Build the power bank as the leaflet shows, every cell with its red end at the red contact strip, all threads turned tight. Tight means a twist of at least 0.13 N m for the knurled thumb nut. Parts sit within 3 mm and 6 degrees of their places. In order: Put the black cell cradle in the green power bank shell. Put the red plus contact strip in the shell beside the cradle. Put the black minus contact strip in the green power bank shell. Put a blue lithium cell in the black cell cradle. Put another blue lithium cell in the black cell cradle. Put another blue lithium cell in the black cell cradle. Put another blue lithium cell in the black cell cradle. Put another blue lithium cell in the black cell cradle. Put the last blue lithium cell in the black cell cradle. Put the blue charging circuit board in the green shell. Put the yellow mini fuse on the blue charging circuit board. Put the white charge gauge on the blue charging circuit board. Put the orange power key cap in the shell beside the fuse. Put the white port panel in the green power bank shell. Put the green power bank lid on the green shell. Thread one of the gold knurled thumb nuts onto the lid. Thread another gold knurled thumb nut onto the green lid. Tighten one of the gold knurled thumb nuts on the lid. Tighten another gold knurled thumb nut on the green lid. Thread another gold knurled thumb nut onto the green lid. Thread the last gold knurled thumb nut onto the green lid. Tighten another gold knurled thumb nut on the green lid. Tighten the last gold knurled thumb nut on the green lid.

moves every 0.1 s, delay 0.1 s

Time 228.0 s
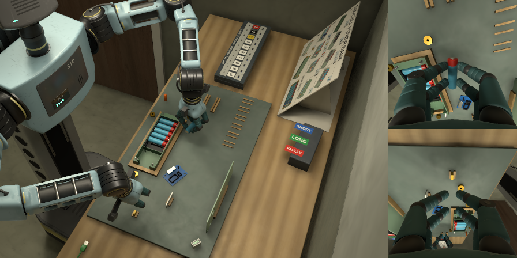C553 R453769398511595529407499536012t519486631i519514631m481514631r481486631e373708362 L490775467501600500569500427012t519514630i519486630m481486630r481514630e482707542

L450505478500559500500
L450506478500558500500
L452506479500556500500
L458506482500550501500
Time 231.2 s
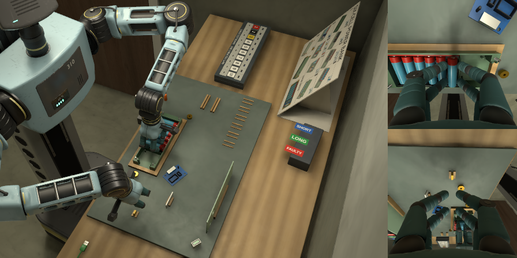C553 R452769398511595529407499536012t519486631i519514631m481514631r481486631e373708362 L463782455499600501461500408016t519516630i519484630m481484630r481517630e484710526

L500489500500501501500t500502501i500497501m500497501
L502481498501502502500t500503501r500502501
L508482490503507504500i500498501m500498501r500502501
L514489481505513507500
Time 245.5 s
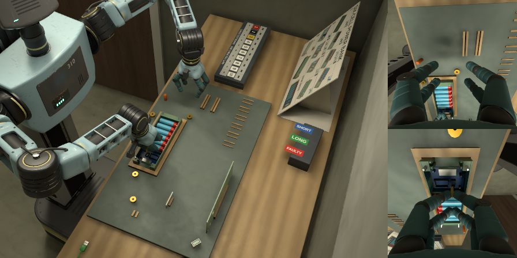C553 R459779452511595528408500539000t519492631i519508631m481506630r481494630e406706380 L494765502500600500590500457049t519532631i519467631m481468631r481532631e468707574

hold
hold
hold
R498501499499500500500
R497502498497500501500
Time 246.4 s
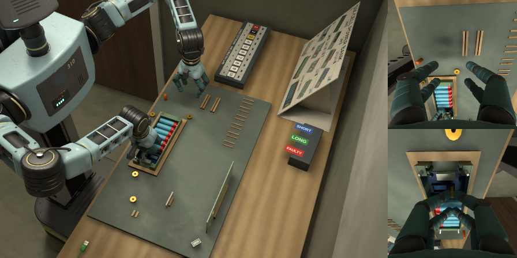C553 R458782452510596525408499539000t519492631i519508631m481506630r481494630e407706381 L494765502500600500590500457049t519532631i519467631m481468631r481532631e468707574

hold
hold
hold
Rt500507497i500490495m500492496r500508496
Rt500502499i500496499m500497499r500503499
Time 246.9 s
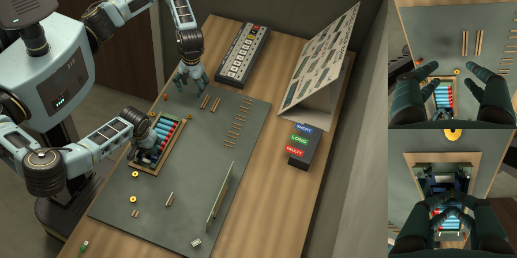C553 R458783452510596525408499539000t519492631i519508631m481506630r481494630e407706381 L494765502500600500590500457049t519532631i519467631m481468631r481532631e468707574

Rt500499500i500501500m500501500r500499500
Rt500497500i500503500m500503500r500497500
Rt500496500i500504500m500504500r500496500
hold
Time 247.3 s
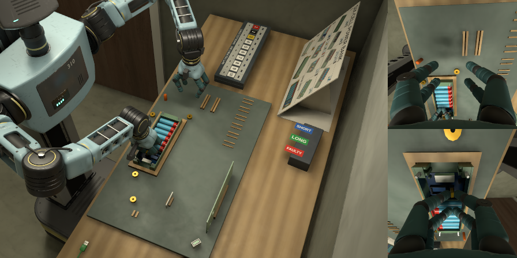C553 R458783452510596525408499539005t519489631i519511632m481509630r481492630e407706381 L494765502500600500590500457049t519532631i519467631m481468631r481532631e468707574

Rt500497500
Rt500497501
R499499499t500497501r500499500
R499494499t500498500
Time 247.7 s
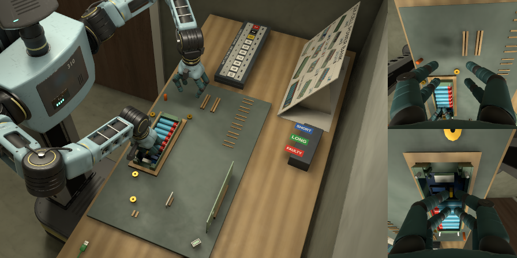C553 R458783452510596525408499539010t519486632i519512632m481511631r481490630e407706381 L494765502500600500590500457049t519532631i519467631m481468631r481532631e468707574

R498486498t500500499i500501500
R495470492m500501500r500499500
R492456484t500501500i500500499m500502500r500498500
R488449476
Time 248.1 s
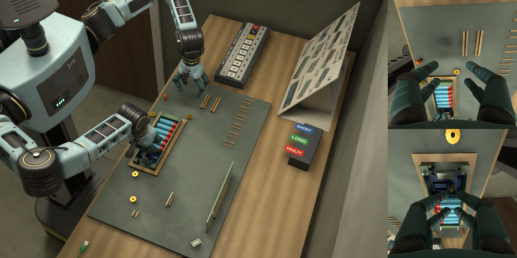C553 R457774449510596525408500539010t519486631i519513632m481511631r481489630e404703379 L494765502500600500590500457049t519532631i519467631m481468631r481532631e468707574

R486450472
R488460474r500499501
R490472480
R494485488
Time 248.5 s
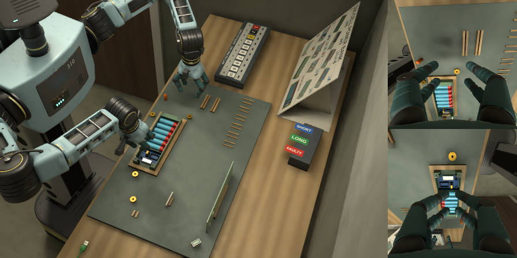C553 R453759440510596525408500539010t519487631i519513631m481512631r481487631e394698373 L494765502500600500590500457049t519532631i519467631m481468631r481532631e468707574

hold
hold
hold
B500500501
B500500510
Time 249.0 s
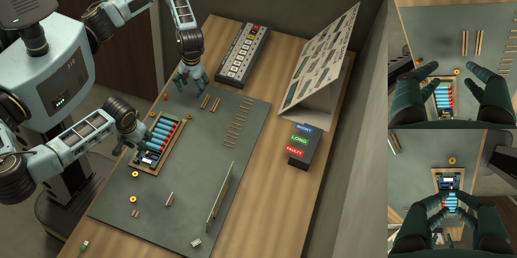C553 R453757439510596525408499539010t519487631i519513631m481512631r481487631e393698372 L494765502500600500590500457049t519532631i519467631m481468631r481532631e468707574

B500500527
B500500544
B500501555
B499501559
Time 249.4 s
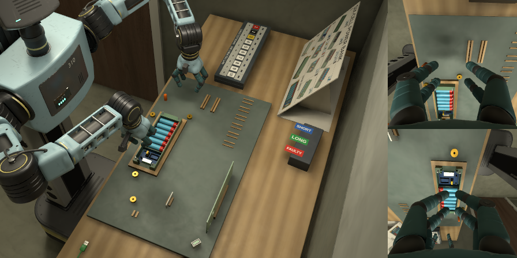C553 R457757447507596526405499530010t519487631i519513631m481512631r481487631e406698376 L492765513500600500594500466049t519532631i519467631m481468631r481532631e457707585

B499501556
B500500546
B500500529
B500500511
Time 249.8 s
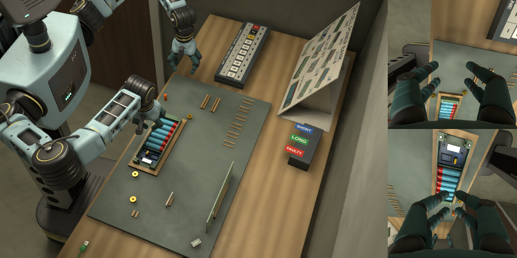C553 R462757461503596526401499515010t519487631i519513631m481512631r481487631e421698382 L487765532500600499598500481049t519532631i519467631m481468631r481532631e443707596

hold
hold
hold
hold
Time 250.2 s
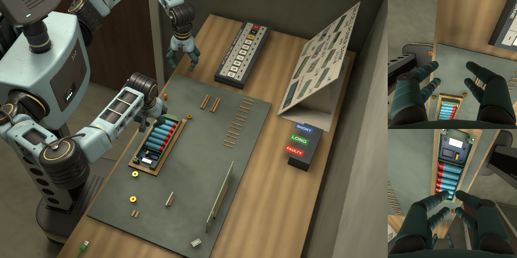C553 R462757462503596526401499514010t519487631i519513631m481512631r481487631e421698382 L486765533500600500598500482049t519532631i519467631m481468631r481532631e443707596

R500499495500496500500t500495500i500506500m500506501r500495500 L495498495500501500500t500491500i500509500m500508500r500492500
R503498487499491500500 L491496489500503500500t500487500i500512500m500512500r500488500
R507496474498482500500 L484495478500505500500t500488500i500513500m500512500r500488500
R511495463497473500500t500498500 L477494468500508500500t500497499i500505499m500505499r500495499
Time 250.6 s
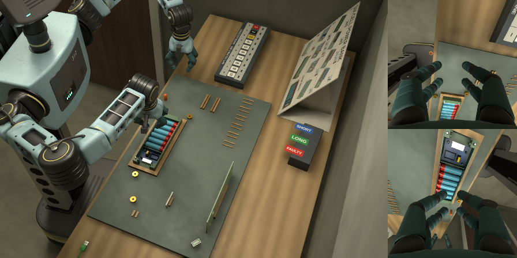C553 R464757458500597526400499504019t519482631i519518631m481517631r481483631e420699380 L484764529500600500598500479028t519521632i519477632m481478631r481523631e444706595

R514494450496464499500m500501500 L469496457500510500500t500493498i500512497m500511497r500489497
R517494441495457498500 L465498452500512500500t500496499i500504499m500504499r500496499
R518494435494453497500 L467505455500511500500t500492498i500510497m500509497r500491497e523484472
R519495433494452497500 L472510463500509501500t500502501i500498501m500497501r500503501
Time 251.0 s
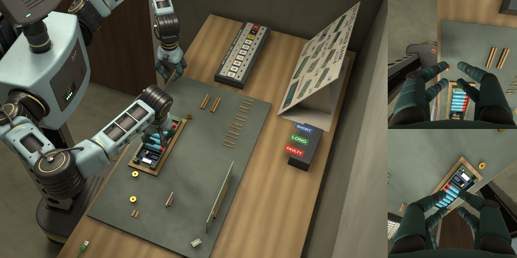C553 R470755438491598518410500456021t519481631i519519631m481518631r481482631e418703376 L473763514501600501594500466014t519515630i519485630m481485629r481515629e452701587

R519496432494452496500 L481511476499506501500t500503501m500497502r500503502
R520498431495452495500 L488510487499504501500m500496502
R521502430496452495500 L494506495
R522507429496452494500e495505495
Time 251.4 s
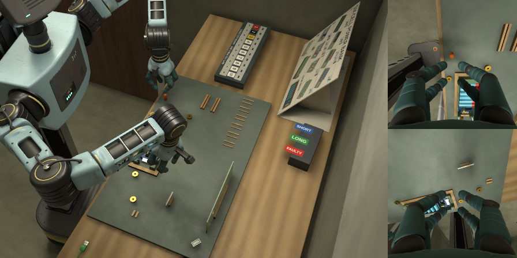C553 R477754413489599508451501413021t519481631i519519631m481518631r481482631e415705374 L468767507500600500592500460019t519518631i519483631m481482631r481518631e455700581

R523517428497452494500e495508495 L499501500
R523527428498452493500e497511495
R524535429499452493500
R524539431499454493500
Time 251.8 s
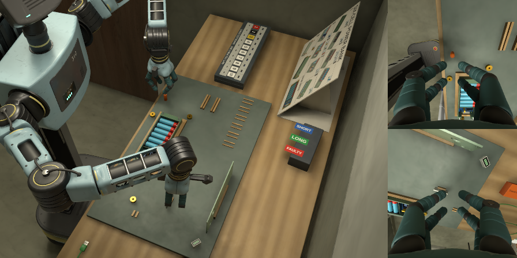C553 R486763387494600501508502400021t519481631i519519631m481518631r481482631e414709372 L468767507500600500592500460019t519518631i519482631m481482631r481519631e455700581

R521540440500460494500
R517538452500468495500
R512531469499479496500
R507521482499488497500
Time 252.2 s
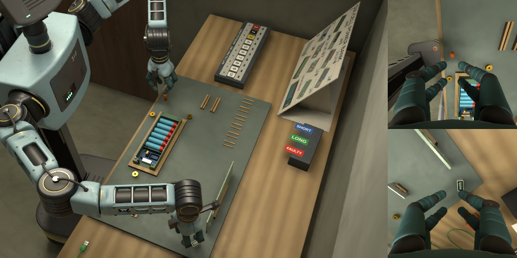C553 R493778368499600501549501413021t519481631i519519631m481518631r481482631e417716373 L468767507500600500592500460019t519518631i519482631m481482631r481519631e455700582

R503511493
hold
hold
hold
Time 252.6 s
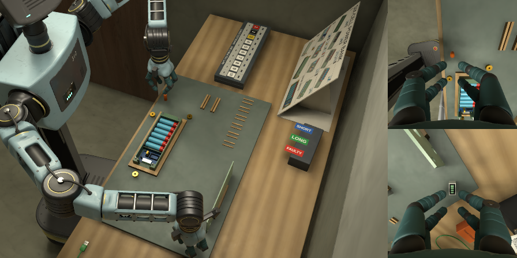C553 R494779367500600500552500414021t519481631i519519631m481518631r481482631e417717373 L468767507500600500592500460019t519518631i519482631m481482631r481519631e455700582

hold
hold
R499499501
R499499502
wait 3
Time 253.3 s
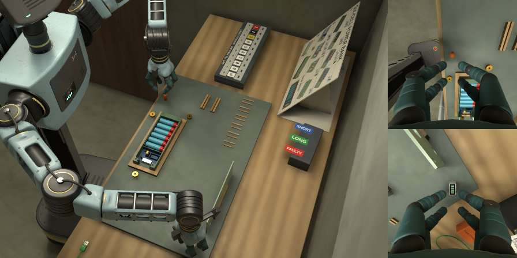C553 R494779367500600500552500414021t519481631i519519631m481518631r481482631e417717373 L468767507500600500592500460019t519518631i519482631m481482631r481519631e455700581

R500506500
R500512500
R500515500
R499513500
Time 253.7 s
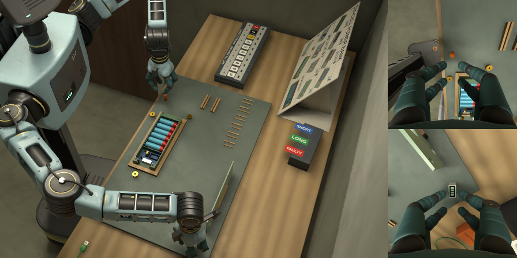C553 R494783367500600500552500414021t519481631i519519631m481518631r481482631e418719374 L468767507500600500592500460019t519518631i519482631m481482631r481519631e455700581

R499508501
hold
R499500501
hold
hold
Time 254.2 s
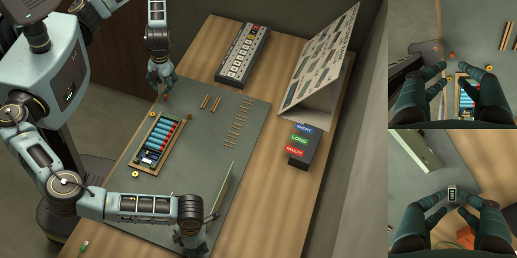C553 R494785367500600500552500414021t519481631i519519631m481518631r481482631e418720374 L468767507500600500592500460019t519518631i519482631m481482631r481519631e455700581

Rt500505500i500495500m500494500r500506500
hold
Rt500505500m500494500r500506500
Rt500504500i500495500
Rt500503499i500495499m500495498r500505498
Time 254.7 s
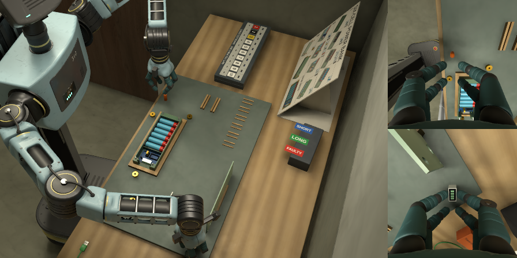C553 R494785367500600500552500414012t519487631i519515631m481512631r481488631e418720374 L468767507500600500592500460019t519518631i519482631m481482631r481519631e455700581

Rt500506497i500491496m500491496r500509496
Rt500508496i500488494m500488494r500512494
Rm500491496r500509496
R498497502t500508497i500487495m500492497r500508497
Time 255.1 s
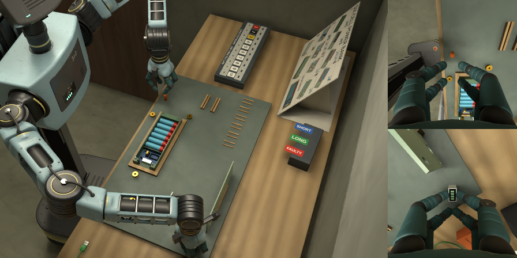C553 R494785367500600500552500414009t519488630i519513630m481506629r481494629e418720374 L468767507500600500592500460019t519518631i519482631m481482631r481519631e455700581

R496493506500502500500
R492487515500505500500
R486480527501509500500
R479474542502514501500
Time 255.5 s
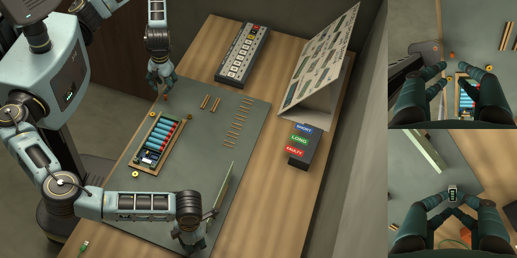C553 R492781372500600500547500412009t519488630i519513631m481506629r481494629e415717372 L468767507499600500592501460019t519518631i519482631m481482631r481519631e455700581

R473471555502519501500
R469473564503522501500
R467478568503523501500
R467484569504524502500e495490498
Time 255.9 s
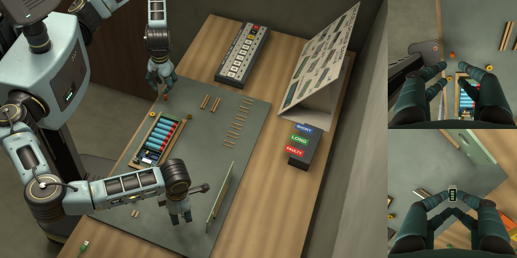C553 R482772393501600502524502403009t519488630i519513631m481506629r481494629e409713368 L468767507499600500592500460019t519518631i519482631m481482631r481519631e455700581

R467492570504524502500
R467497570504524502500
R467499570504523501500
R468499569504523501500
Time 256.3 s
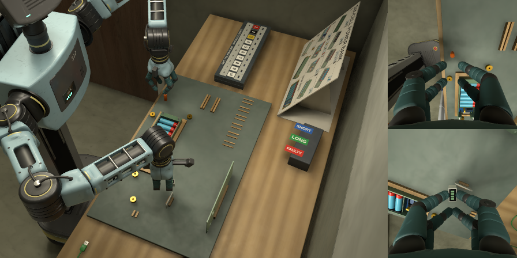C553 R471770418501600506494506400009t519488630i519513631m481506629r481494629e409711368 L468767507499600500592501460019t519518631i519482631m481482631r481519631e455700581

R468499569504523501500
R471505563503522500500
R475514553503518500500e520499515
R481522539503513500500
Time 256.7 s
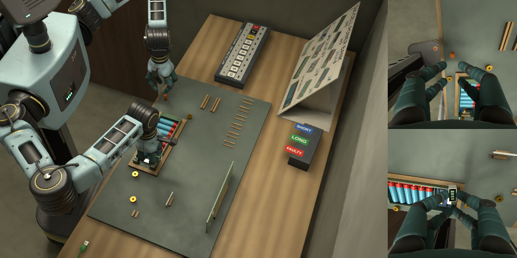C553 R460773442504600508467509406009t519488630i519513631m481506629r481494629e416710373 L468767507500600500592500460019t519518631i519482631m481482631r481519631e456700581

R488527525502508500500
R493524513502505500500
hold
R498505502
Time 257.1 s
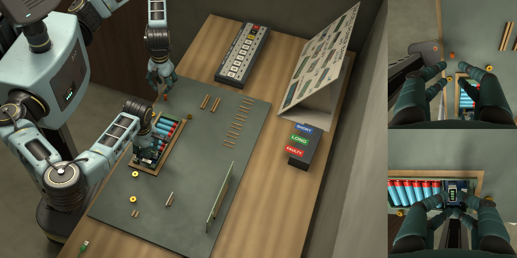C553 R458780447504599510461511409009t519488630i519513631m481506629r481494629e419713375 L468767507499600500592500460019t519518631i519482631m481482631r481519631e456700581

R499501501500500500500
R499500500
hold
hold
R500500500498500499500
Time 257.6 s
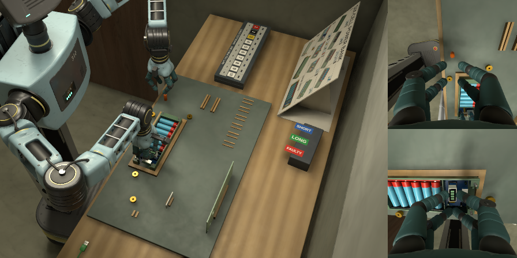C553 R458780447504599510461510408009t519488630i519513631m481506629r481494629e419713375 L468767507500600500592500460019t519518631i519482631m481482631r481519631e456700581

R501502500
R500504501498499499500
R499505500
R499505500
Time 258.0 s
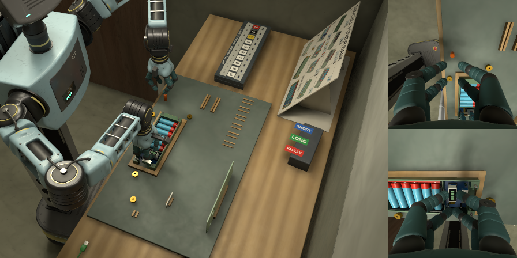C553 R458782447505600507462509408009t519488630i519513631m481506629r481494629e420713376 L468767507500600500592500460019t519518631i519482631m481482631r481519631e456700581

R499504500
hold
hold
hold
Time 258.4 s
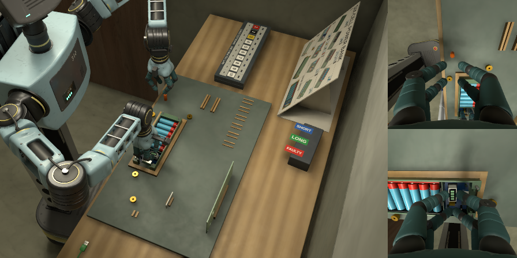C553 R458783447505600507462509408009t519488630i519513631m481506629r481494629e421714377 L468767507500600500592500460019t519518631i519482631m481482631r481519631e456700581

hold
hold
R499500499
hold
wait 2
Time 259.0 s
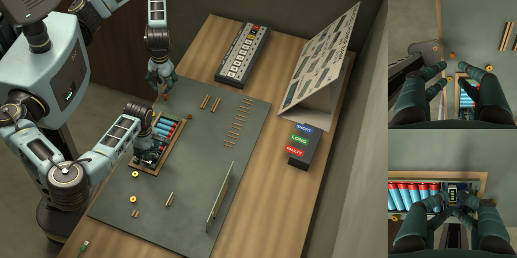C553 R458783447505600507462509408009t519488630i519513631m481506629r481494629e420714376 L468767507500600500592500460019t519518631i519482631m481482631r481519631e456700581

Rt500506498i500488495m500494497r500506497 L499502500
Rt500503499i500495498m500497499r500503499 L499506500
Rt500499500i500501500m500501500r500499500 L499516500
Rt500497500i500503500m500503500r500497500 L499525500
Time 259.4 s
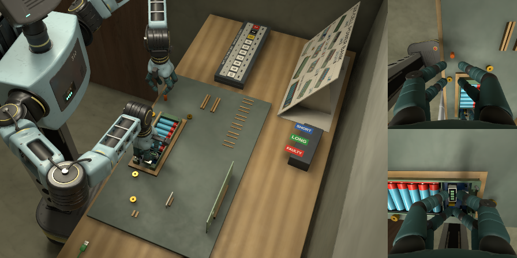C553 R458783447505600507462509408011t519487631i519514631m481507629r481493630e420714376 L468770507500600500592500460019t519518631i519482631m481482631r481519631e456701581

Rt500496500i500504500m500504500r500496500 L499527500
L499523500500500499500
Rt500499500i500501500m500506501r500494501 L499513500
Rm500506501r500494501
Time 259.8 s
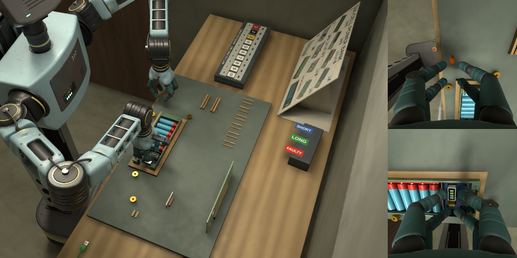C553 R458783447505600507462509408018t519483631i519517631m481511630r481489630e420714376 L468778507500600500592500460019t519518631i519482631m481482631r481519631e458704580

Rm500505501r500495501 L499501501
R499498500t500499500m500504501r500496501
R499492500 L499500500
R499484499500499500500
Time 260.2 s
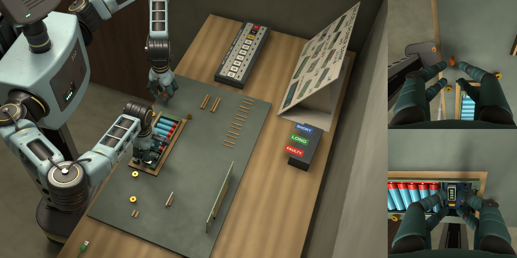C553 R458781447505600507462509408018t519483631i519517631m481516631r481484631e420713376 L468779507500600500592500460019t519518631i519482631m481482631r481519631e458704580

R501472494499495500500
R504464488499488500500
R509468479499477500500
R513478470499467501500
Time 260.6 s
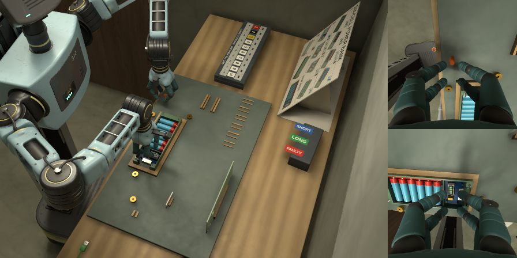C553 R461770442504600507480508402018t519483631i519517631m481517631r481483631e417709374 L468779507500600500592500460019t519518631i519482631m481482631r481519631e458704580

R517490460498457501500
R520496454497451500500e488501491
R521499451497447499500
R522499451497446499500
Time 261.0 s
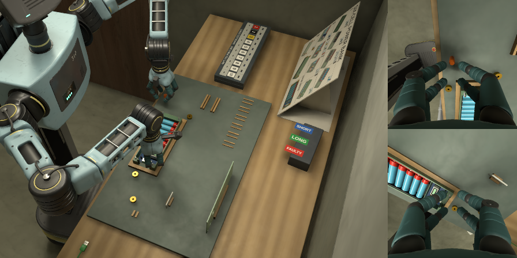C553 R467769427500600506531506405018t519483631i519517631m481517631r481483631e413710371 L468779507500600500592500460019t519518631i519482631m481482631r481519631e458704580

R521500451497447498500
R520500453497449498500
R517500459498456498500
R513500468498464498500
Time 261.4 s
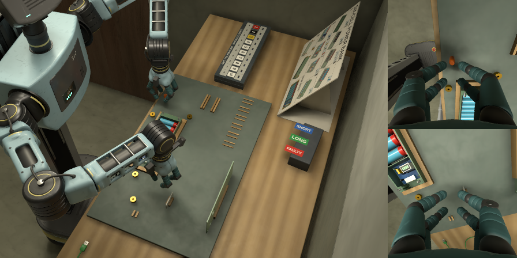C553 R475769411499600503581503441018t519483631i519517631m481517631r481483631e410712369 L468779507500600500592500460019t519518631i519482631m481482631r481519631e458704580

R508500479499476498500
R505499489499487499500
R502499496499494499500
hold
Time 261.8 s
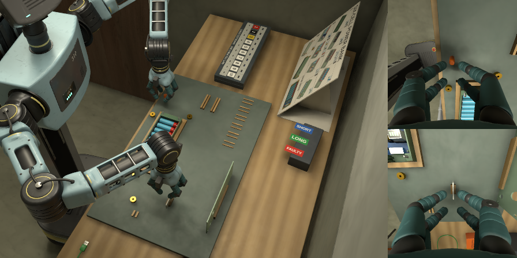C553 R477769405500600502592501461018t519483631i519517631m481517631r481483631e409713368 L468779507500600500592500460019t519518631i519482631m481482631r481519631e458704580

hold
hold
L498500500
L498501499
L498505499
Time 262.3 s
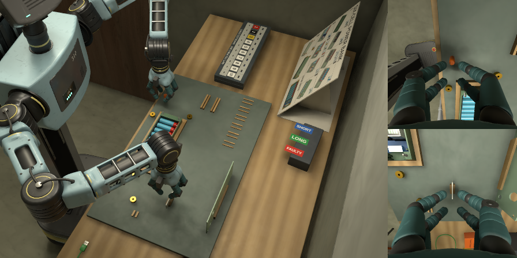C553 R477769405500600502592501461018t519483631i519517631m481517631r481483631e409713368 L468779507500600500592500460019t519518631i519482631m481482631r481519631e458704580

L498510499e503501497
L498511500e503501496
L499510500
L499506501
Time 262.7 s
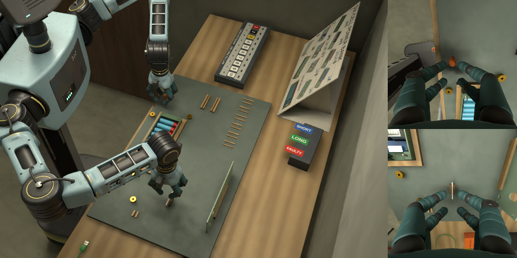C553 R477769405500600502592501461018t519483631i519517631m481517631r481483631e409712368 L468782507500600500592500460019t519518631i519482631m481482631r481519631e459705579

L499503501499500500500
hold
hold
L499499500
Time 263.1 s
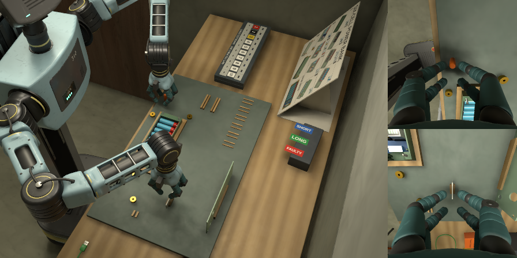C553 R477769405500600502592501461018t519483631i519517631m481517631r481483631e409712368 L467783507500600499592500460019t519518631i519482631m481482631r481519631e459705579

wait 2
Lt500496500i500505500m500504500r500494500
hold
Lt500495500m500505500r500494500
Lt500495500i500505500m500505500r500495500
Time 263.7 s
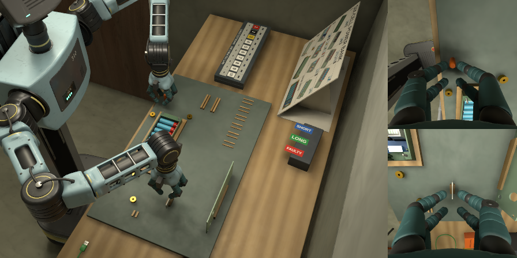C553 R477769405500600502592501461018t519483631i519517631m481517631r481483631e409712368 L467783507500600499592500460011t519513631i519487631m481486631r481513631e459705579

Lt500499500i500502500m500501500r500497499
Lt500497498i500507497m500505498r500493497
Lt500494497i500512495m500509496r500489495
Lt500492497i500513495m500511495r500489495
